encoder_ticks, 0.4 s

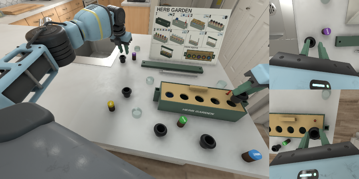R joints 129 41 -98 96 96 -77 25, 571 -186 1049, 23 15 -96, 49 -87 -1, 34. L joints 117 29 -91 38 89 -77 10, 725 370 990, 27 0 -96, 2 -100 1, 28. Torso joints 431. Base. Head 26 47. Camera 172 34 1341, 61 30 -73, 43 -90 0
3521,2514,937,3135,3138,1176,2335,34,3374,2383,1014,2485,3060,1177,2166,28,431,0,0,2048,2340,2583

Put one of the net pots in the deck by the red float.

3515,2515,935,3140,3132,1180,2339,0,3374,2381,1011,2483,3057,1175,2166,62,432,0,0,2048,2339,2582
